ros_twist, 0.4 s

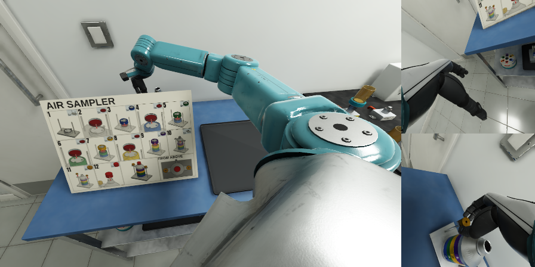R 656 -372 1001, -1 -1 -100, 97 -22 0, 26, tips 14 26 124, 22 67 126, 3 67 125. L 364 196 892, -6 0 -100, -100 0 6, 96, tips 15 12 123, 21 -106 124, 4 -106 125. Base. Head -53 46. Camera 118 -64 1361, 42 -55 -72, -80 -61 0

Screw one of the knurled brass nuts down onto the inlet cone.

right_twist: {linear: {x: -0.006, y: -0.002, z: 0.001}, angular: {x: -0.01, y: 0.03, z: 1.70}}
right_gripper: {position: 0.027}
right_thumb: {thumb_x: 0.000, thumb_y: 0.000, thumb_z: 0.000}
right_index: {index_x: -0.002, index_y: 0.002, index_z: 0.000}
right_middle: {middle_x: 0.002, middle_y: 0.004, middle_z: 0.000}
left_twist: {linear: {x: 0.000, y: 0.000, z: 0.000}, angular: {x: 0.00, y: 0.00, z: 0.00}}
left_gripper: {position: 0.096}
left_thumb: {thumb_x: 0.000, thumb_y: 0.000, thumb_z: 0.000}
left_index: {index_x: 0.000, index_y: 0.000, index_z: 0.000}
left_middle: {middle_x: 0.000, middle_y: 0.000, middle_z: 0.000}
cmd_vel: {linear: {x: 0.000, y: 0.000}, angular: {z: 0.000}}
head: {pan: 0.00, tilt: 0.00}
